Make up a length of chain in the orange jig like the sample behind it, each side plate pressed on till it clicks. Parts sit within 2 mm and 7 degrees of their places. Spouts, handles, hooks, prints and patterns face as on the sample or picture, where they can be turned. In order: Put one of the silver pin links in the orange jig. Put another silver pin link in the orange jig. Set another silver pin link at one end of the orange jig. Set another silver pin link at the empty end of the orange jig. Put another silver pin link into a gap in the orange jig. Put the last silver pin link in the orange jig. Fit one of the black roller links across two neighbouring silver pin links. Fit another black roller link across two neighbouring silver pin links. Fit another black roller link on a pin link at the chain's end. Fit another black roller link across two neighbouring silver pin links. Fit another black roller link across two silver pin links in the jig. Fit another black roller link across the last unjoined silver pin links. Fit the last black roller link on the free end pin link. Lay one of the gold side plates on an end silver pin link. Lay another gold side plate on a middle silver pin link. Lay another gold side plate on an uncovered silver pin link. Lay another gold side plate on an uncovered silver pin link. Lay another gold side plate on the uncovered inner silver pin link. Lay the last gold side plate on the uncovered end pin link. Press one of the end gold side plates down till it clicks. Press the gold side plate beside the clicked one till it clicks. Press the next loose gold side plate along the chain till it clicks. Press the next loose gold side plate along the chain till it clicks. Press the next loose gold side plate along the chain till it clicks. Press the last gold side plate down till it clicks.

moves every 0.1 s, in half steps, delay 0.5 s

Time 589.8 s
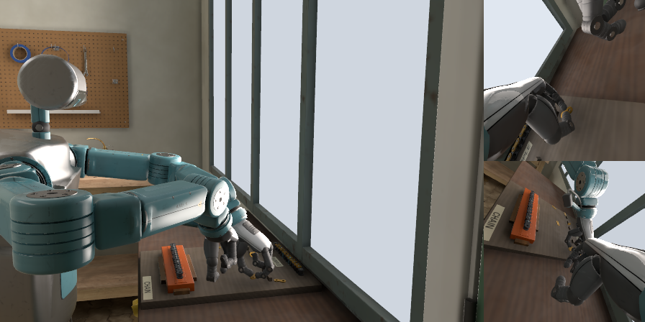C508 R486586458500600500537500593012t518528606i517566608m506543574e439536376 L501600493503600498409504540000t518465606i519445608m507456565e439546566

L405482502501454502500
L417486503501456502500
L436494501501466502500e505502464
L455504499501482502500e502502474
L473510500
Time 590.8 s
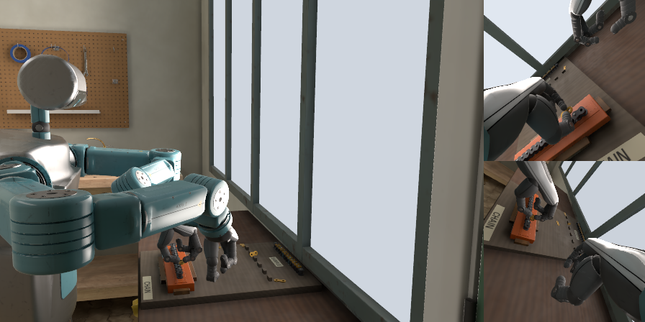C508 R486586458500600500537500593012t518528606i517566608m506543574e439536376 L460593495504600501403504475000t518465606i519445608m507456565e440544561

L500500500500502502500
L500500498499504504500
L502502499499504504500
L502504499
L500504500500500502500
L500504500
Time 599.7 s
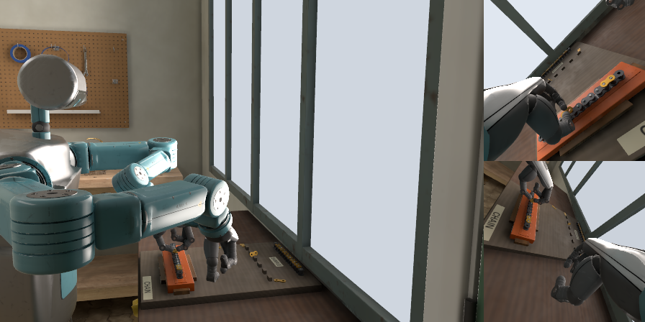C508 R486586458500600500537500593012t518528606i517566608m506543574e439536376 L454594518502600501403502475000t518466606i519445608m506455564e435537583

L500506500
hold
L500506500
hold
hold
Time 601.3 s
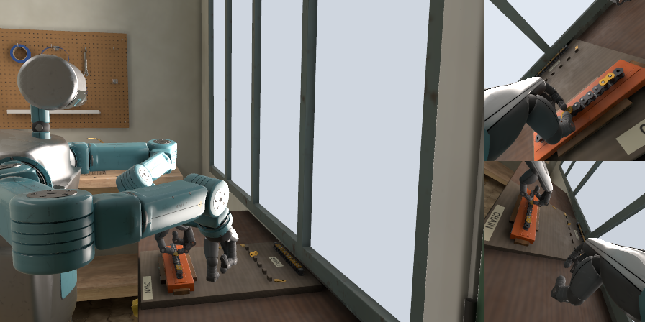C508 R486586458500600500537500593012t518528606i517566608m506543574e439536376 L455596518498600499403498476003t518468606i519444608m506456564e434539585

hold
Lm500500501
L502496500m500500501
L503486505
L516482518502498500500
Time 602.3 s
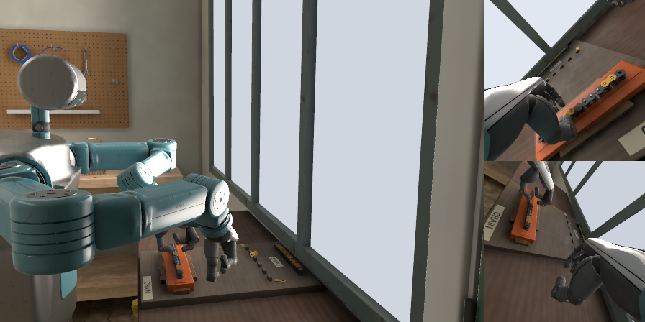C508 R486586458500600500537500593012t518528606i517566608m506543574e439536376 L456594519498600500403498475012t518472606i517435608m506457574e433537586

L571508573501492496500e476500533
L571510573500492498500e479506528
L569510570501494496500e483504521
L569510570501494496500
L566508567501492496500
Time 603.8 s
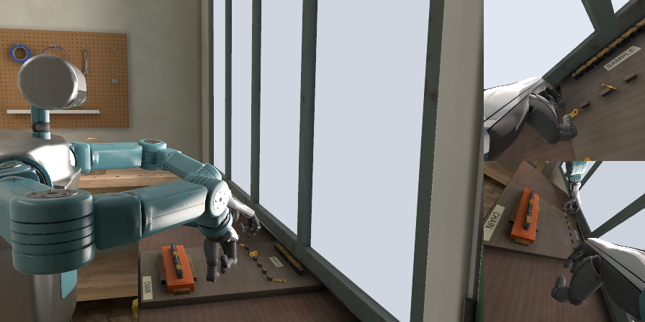C508 R486586458500600500537500593012t518528606i517566608m506543574e439536376 L498600562503600501408503461012t518472606i517435608m506456574e422540603

L500514500
L500522498
L500524498
L502518500
L500510500e502498499
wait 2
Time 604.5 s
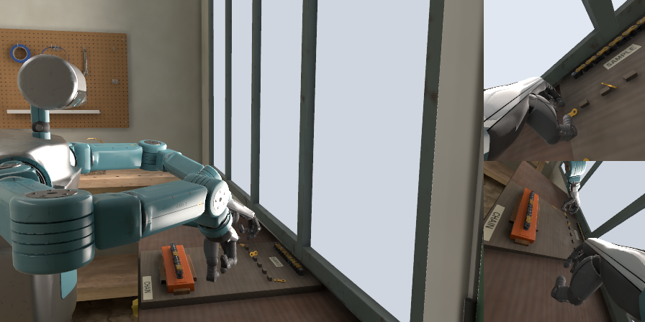C508 R486586458500600500537500593012t518528606i517566608m506543574e439536376 L498603562503600501408503461012t518472606i517435608m506456574e422542603

Lt500500501
hold
Lt500495500i500505500
hold
Li500505500
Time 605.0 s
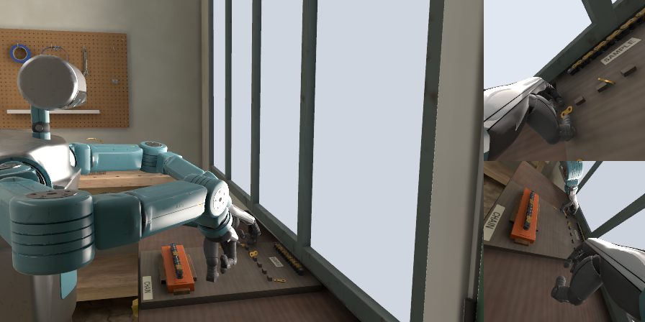C508 R486586458500600500537500593012t518528606i517566608m506543574e439536376 L498605562503600501408503461011t517472606i517434608m506456574e423543602

Li500505500
Li500505500
Lt500498500i500505500
Lt500497500i500505500
Lt500497500i500505500
Lt500497500i500505500
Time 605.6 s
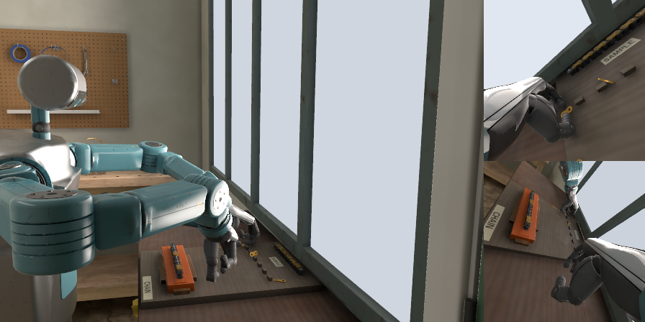C508 R486586458500600500537500593012t518528606i517566608m506543574e439536376 L498605562503600501408503461003t517467606i518441608m506456574e423543602

Lt500500499i500501499
Lt501498498i501503498m500500497
hold
Lt500496499i500504499m500500497
Lm500500497
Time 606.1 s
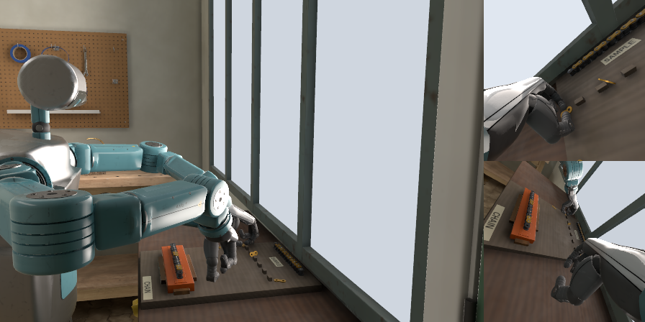C508 R486586458500600500537500593012t518528606i517566608m506543574e439536376 L499605562503600501408503461000t517465607i519445609m506456574e423542602

Li501504498m500500497
Lm500500497
hold
L497496497m500500497
L495484495
L481474485500502500500
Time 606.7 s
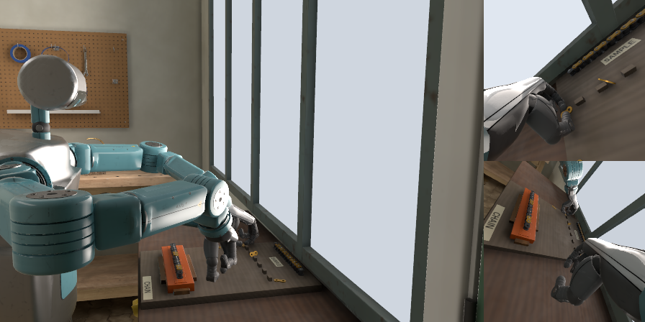C508 R486586458500600500537500593012t518528606i517566608m506543574e439536376 L498605562503600501408503461000t518465606i519445608m506456570e423542602

L457472467500504500500
L436474448500508500500
L422476438500508500500m500499499e497484503
L415480432500508500500e506484493
L414484430500508502500e512488486
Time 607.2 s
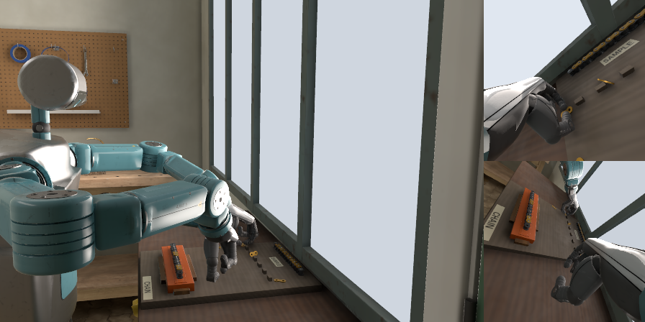C508 R486586458500600500537500593012t518528606i517566608m506543574e439536376 L497603561503600501408503461000t518465607i519445608m506456566e422541603

L416484430501508502500e517492481
L414482430501508502500e523492473
L417484433500508502500e527494465
L424486439500508502500e528494461
L438492450500508502500
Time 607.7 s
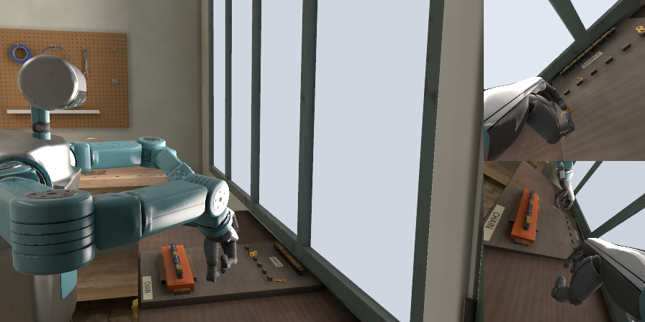C508 R486586458500600500537500593012t518528606i517566608m506543574e439536376 L476596544504600501405504468000t518465607i519445608m506455565e422538603

L457502465
L476510480
L490510491
hold
hold
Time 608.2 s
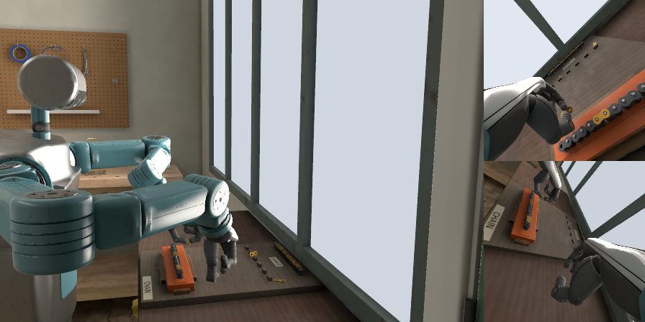C508 R486586458500600500537500593012t518528606i517566608m506543574e439536376 L456592528503600501403503475000t518465607i519445608m506455565e429537594

L502500500
hold
hold
L500500500500500502500
L501502502499500506500
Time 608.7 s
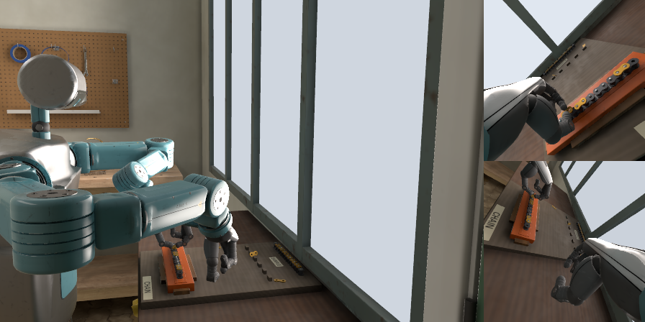C508 R486586458500600500537500593012t518528606i517566608m506543574e439536376 L452594525503600501403503476000t518465607i519445608m506455565e431538591

L501502502498500508500
L500504502
L500504500
L500506500
L500506500
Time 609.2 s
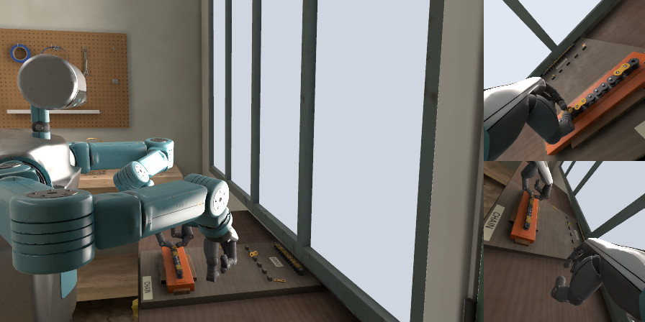C508 R486586458500600500537500593012t518528606i517566608m506543574e439536376 L453594525501600500403501476000t518465607i519445608m506455565e430538592

L500506500
hold
L500502500
hold
hold
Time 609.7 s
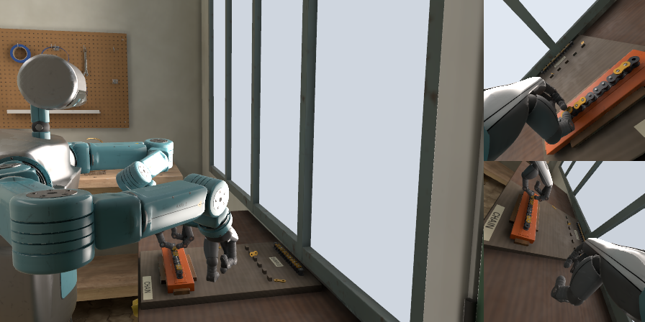C508 R486586458500600500537500593012t518528606i517566608m506543574e439536376 L453595525499600500403499476000t518465607i519445608m506455565e430539592

Lt500497498i500503498
Lt500499500i500501500
Lt500501500i500499500
Lt500502500i500498500
Lt500503500i500497500
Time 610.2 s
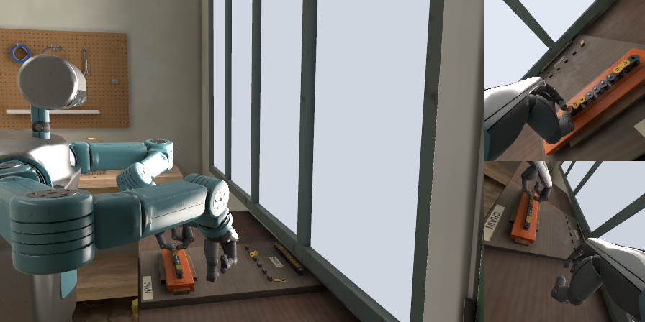C508 R486586458500600500537500593012t518528606i517566608m506543574e439536376 L453596525499600500403499476000t518465607i519445608m506455565e430539592

Lt500507500i499492500m500501504
Lt500506501i499491500m500500506
Lt500503500m500500506
Lm500500505
Lm500501504
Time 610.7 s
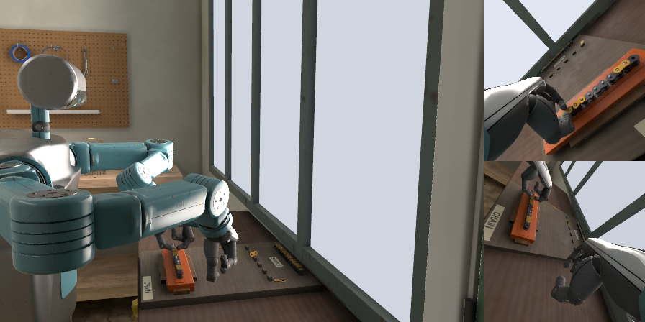C508 R486586458500600500537500593012t518528606i517566608m506543574e439536376 L453596525499600500403499476004t518467607i519442608m506455565e430539592

hold
hold
L502498500
L505490505
L510482511500496500500
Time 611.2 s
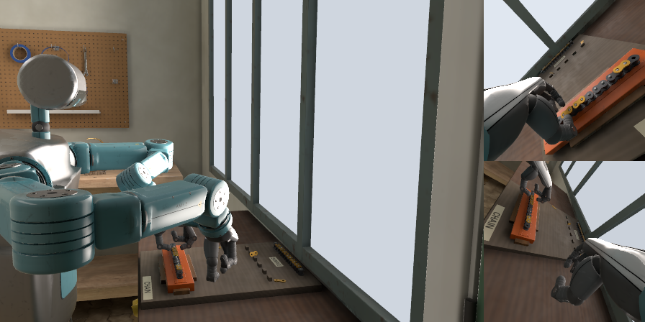C508 R486586458500600500537500593012t518528606i517566608m506543574e439536376 L453596525499600500403499476011t518472607i518434608m506457574e430539592

L517486523500478500500
L526494535502460499500e502490499
L538504548502450499500e503476497
L546510558500444498500e500466498
L549512563500440498500e501468496
L549510563503440497500e502468490
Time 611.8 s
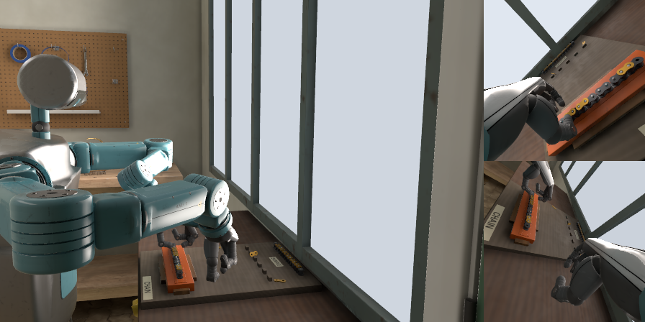C508 R486586458500600500537500593012t518528606i517566608m506543574e439536376 L455593528499600500405499469011t518472607i518434608m506457574e429538593

L549510561503442497500e505484489
L547510561502442499500e505488489
L541512553502444499500e508490483
L535510543505450497500e511498480
L524514530502470499500
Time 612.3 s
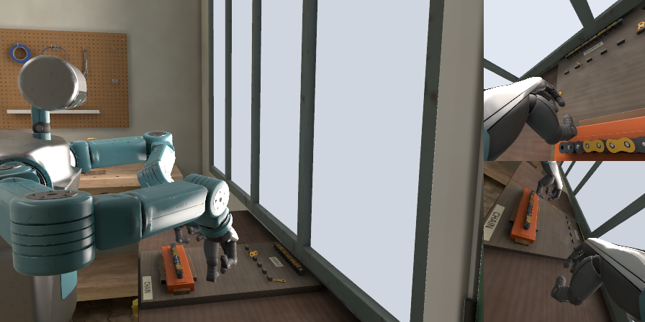C508 R486586458500600500537500593012t518528606i517566608m506543574e439536376 L465595541500600500429500430011t518472607i518434608m506457574e430531592

L516516520
L507510512
hold
hold
hold
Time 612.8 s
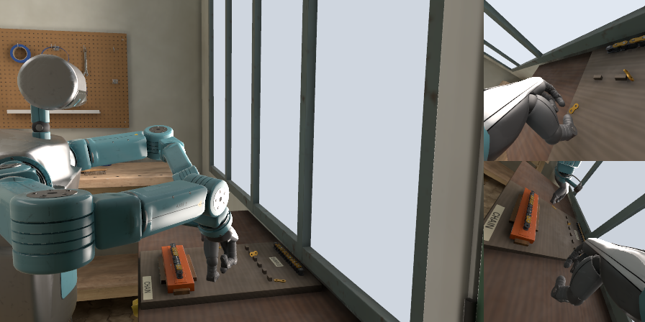C508 R486586458500600500537500593012t518528606i517566608m506543574e439536376 L476598555501600503470503405011t518472607i518434608m506457574e432530588

L500506500
L500512500
L500520500
L498524500
L498522500
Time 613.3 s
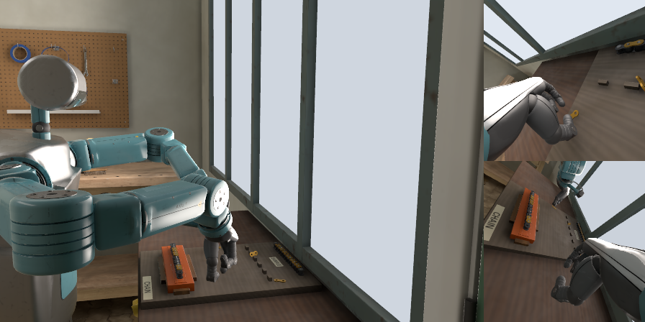C508 R486586458500600500537500593012t518528606i517566608m506543574e439536376 L478600557501600503471503404011t518472607i518434608m506457574e431531589

L500516500
hold
L500504500
hold
Li499501500
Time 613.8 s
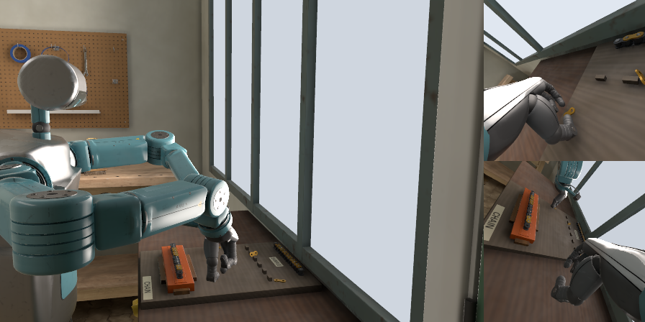C508 R486586458500600500537500593012t518528606i517566608m506543574e439536376 L477605557501600503471503404011t518472607i518434608m506457574e432534589

Lt500497500i500503500
Lt500495500i500505500
hold
L500502500i500505500
Li500505500
Lt500498500i500505500
Lt500498500i500505500
Lt500497500i500505500
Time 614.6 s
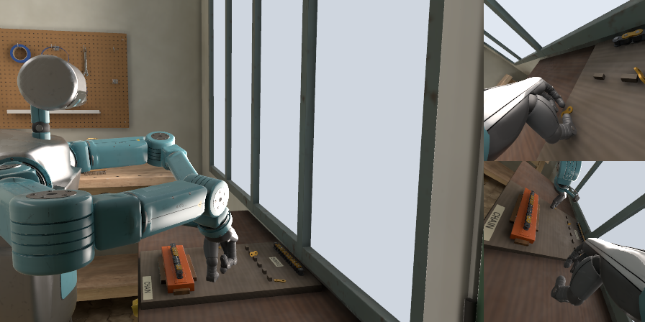C508 R486586458500600500537500593012t518528606i517566608m506543574e439536376 L478605557501600503471503404006t517468606i518438608m507457574e432534589

Lt500497500i500505500
Lt500501500i500501500
Lt501499498i501502498m500500499
Lt501498498i501503498m500500497
Lt501497498i501504498
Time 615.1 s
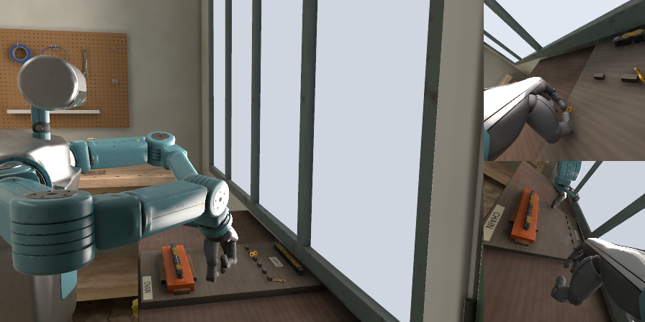C508 R486586458500600500537500593012t518528606i517566608m506543574e439536376 L478605557501600503472503404000t517465606i519444608m507457574e432534589

Lm500500497
Lm500500497
Lt500497499m500500497
Lm500500497
L498500500
L497490495m500500497
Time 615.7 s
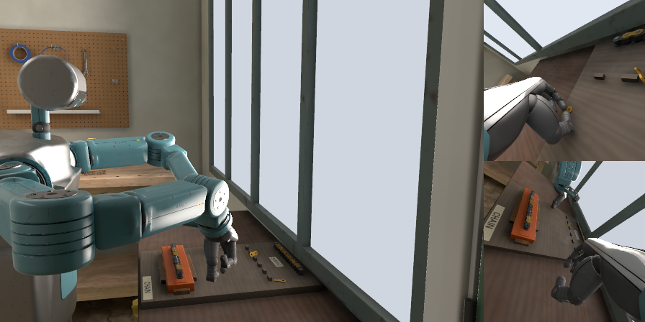C508 R486586458500600500537500593012t518528606i517566608m506543574e439536376 L478605557501600503472503404000t518465606i519445608m507457570e432534589

L496478491500502500500
L490470473500514500500
L480472454500530500500m500499499
L467476430500546500500
L461480413500554500500e508474477
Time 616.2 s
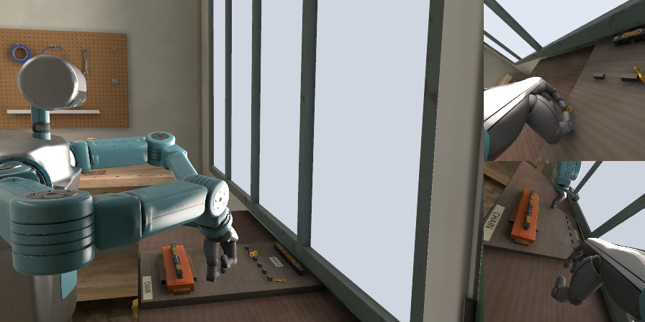C508 R486586458500600500537500593012t518528606i517566608m506543574e439536376 L477604557501600503471503404000t518465606i519445608m507457566e432534589

L457480403500558500500
L456482403500560502500
L456482403500560502500
L459482406500560502500
L463484415500558502500e508482467
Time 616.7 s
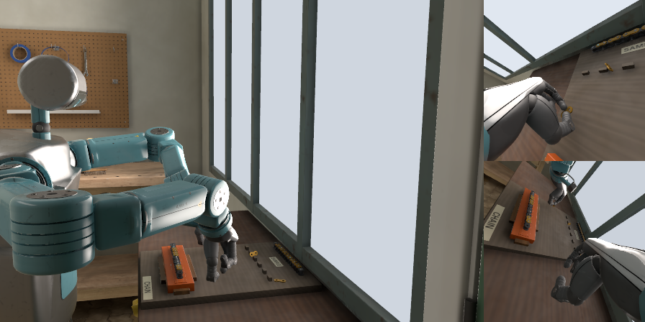C508 R486586459500600500537500593012t518528606i517566608m506543574e439536376 L470597540502600502439503421000t518465606i519445608m507456564e433529586

L468488428500550500500e507482473
L475496449500532500500
L486506466498516501500
L494508484
L497508495
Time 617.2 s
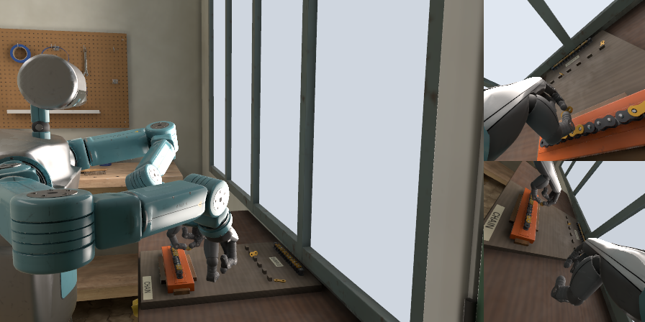C508 R486586458500600500537500593012t518528606i517566608m506543574e439536376 L460593518502600502409503459000t518465606i519445608m507456564e436524576

hold
hold
hold
L501502502
L505504505499500504500
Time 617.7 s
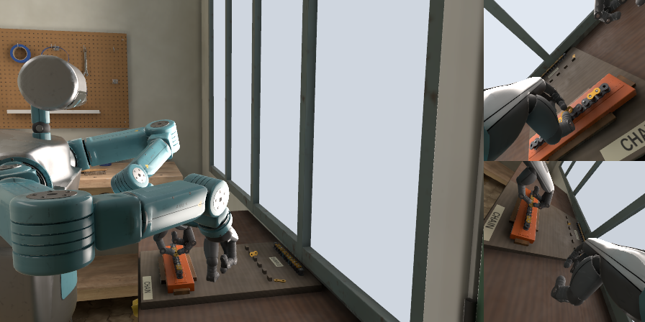C508 R486586458500600500537500593012t518528606i517566608m506543574e439536376 L456594509502600501403502474000t518465606i519445608m507456564e437524572

L505506503499498506500
hold
L500504500
L500504500
L500506500
L500506500
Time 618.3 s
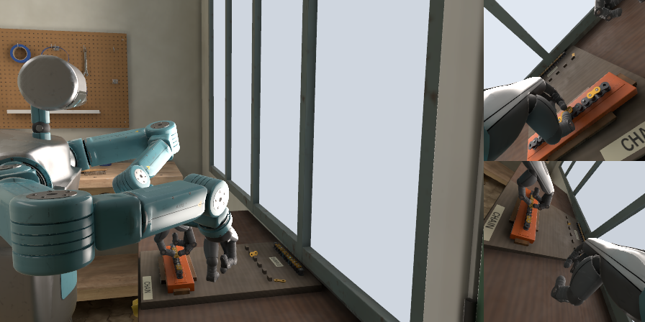C508 R486586458500600500537500593012t518528606i517566608m506543574e439536376 L457595510500600500404500474000t518465606i519445608m507456564e437525573

hold
L500502500
hold
hold
Lt500498499i500502499
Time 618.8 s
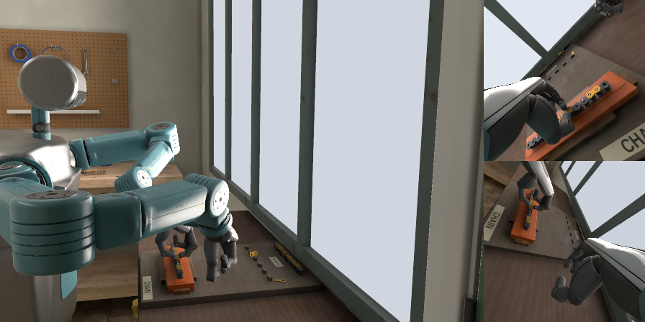C508 R486586458500600500537500593012t518528606i517566608m506543574e439536376 L457596510499600500404500473000t518465606i519445608m507456564e437526573

Lt500499500i500501500
Lt500501500i500499500
Lt500502500i500498500
Lt500503500i500497500
Lt500506500i499492500m500501504
Lt499510500i498487500m500500506
Lt499512501i498484500m500500506
Lm500500505
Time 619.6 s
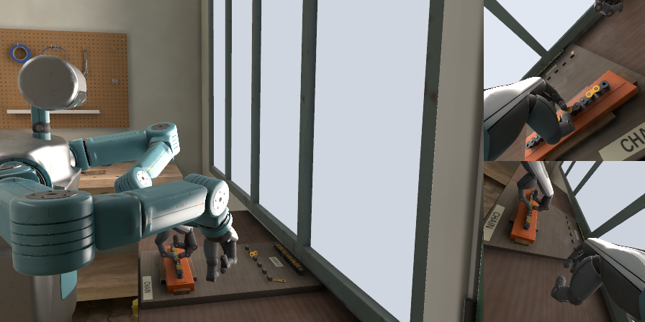C508 R486586458500600500537500593012t518528606i517566608m506543574e439536376 L456596510499600500404500473001t518466606i519445608m507456564e437526573

Lt499504500m500500504
hold
hold
hold
hold
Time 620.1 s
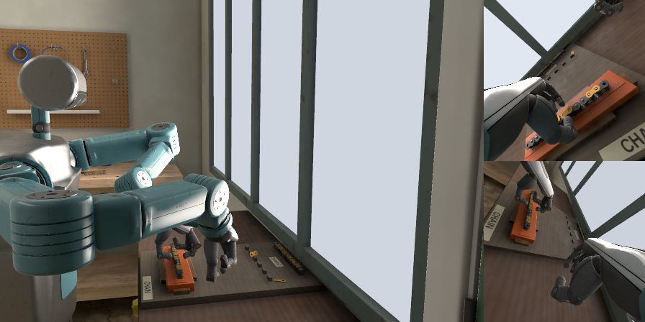C508 R486586458500600500537500593012t518528606i517566608m506543574e439536376 L457596510499600500404500473023t517480607i517427608m507456571e437526573

L501498502
L505488505
L518482511502498500500
L543486525508488502500
L567496539516480504500e499490496
L582504551519474507500e502496490
L592506555519474505500e504500484
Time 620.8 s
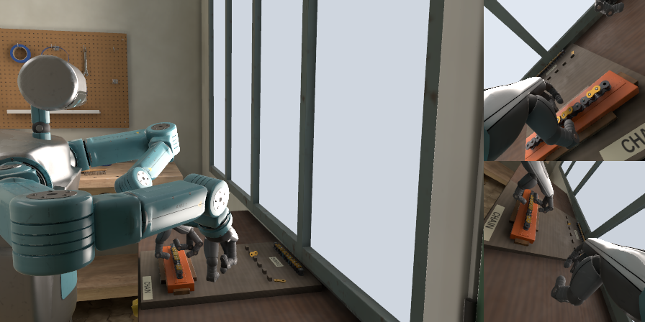C508 R486586458500600500537500593012t518528606i517566608m506543574e439536376 L457595511499600500404500473025t516481607i517425608m507456574e437525574

L594510555519474505500
L594510555517474506500
L594512555517474508500
L594510555517474508500
L581508546517474506500e514542444
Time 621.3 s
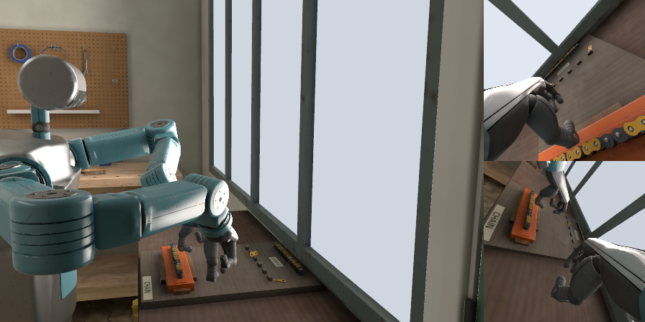C508 R486586458500600500537500593012t518528606i517566608m506543574e439536376 L475594521494599512410500457025t516481607i517425608m507456574e437524572

L563510538515478506500e511552445
L541516524e506544465
L523516514e501526486
L509510506e503512495
Le502504500
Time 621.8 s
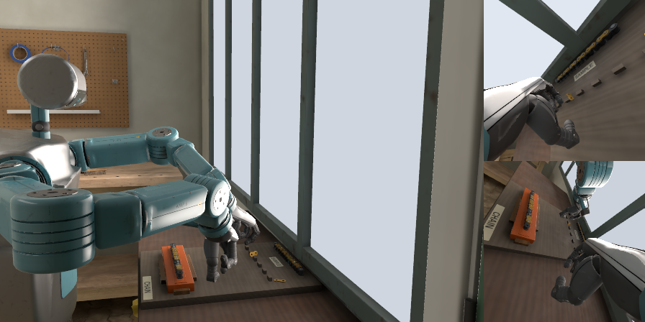C508 R486586458500600500537500593012t518528606i517566608m506543574e439536376 L500597537481595525425502434025t516481607i517425608m507456574e440532561

hold
hold
L502504500
L502512500
L502520500e500524498
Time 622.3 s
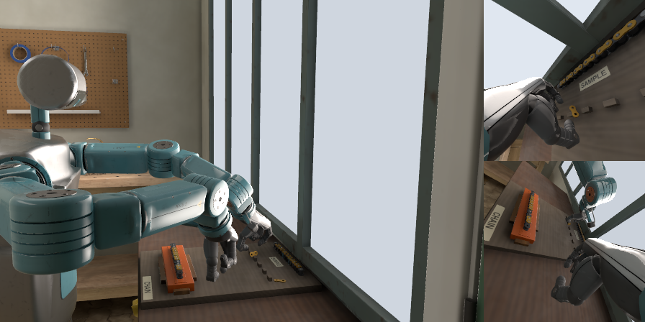C508 R486586458500600500537500593012t518528606i517566608m506543574e439536376 L504599540479594527426503433025t516481607i517425608m507456574e441538557

L502522500e500528498
L501520502e500524498
L502516500e500518498
hold
hold
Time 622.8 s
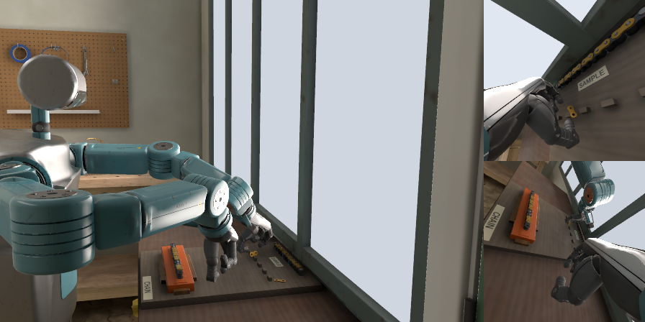C508 R486586458500600500537500593012t518528606i517566608m506543574e439536376 L504601540479594527426503433025t516481607i517425608m507456574e441540557

hold
Lt501495500i500505500
hold
Lt501496500i500505500
Li500505500
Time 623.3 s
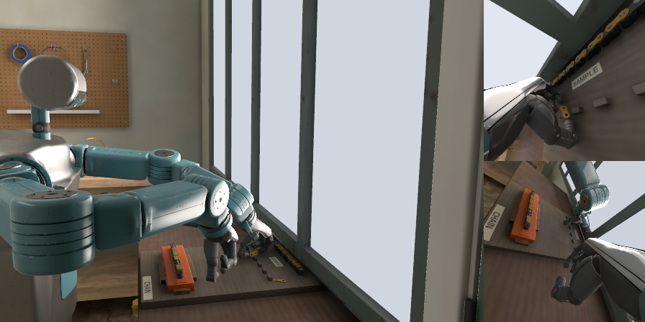C508 R486586458500600500537500593012t518528606i517566608m506543574e439536376 L505605540479594527426503433025t516481606i517425608m507456574e441544556

Lt501498500i501505500
Lt501498500i501505500
Lt501497500i501505500
Lt500500499i500501499
Lt500499499i500501499m500500498
Lm500500497
